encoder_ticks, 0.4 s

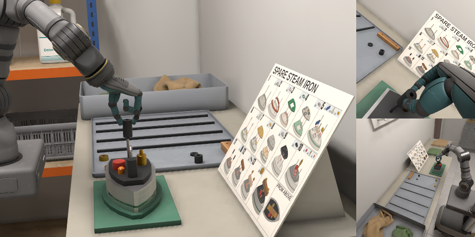R joints 19 19 -40 94 53 67 -74, 408 -275 175, -1 19 -98, 100 1 -1, 8, tips 13 25 104, 13 52 105, 6 38 52. Torso joints 464. Base. Camera 355 -1471 467, 13 96 -24, 99 -15 -4
2267,2262,1589,3121,2653,2816,1210,8,13,25,104,13,52,105,6,38,52,464,0,0,2048

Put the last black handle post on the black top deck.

2270,2268,1594,3132,2661,2804,1197,0,14,37,100,15,40,101,6,38,52,464,0,0,2048
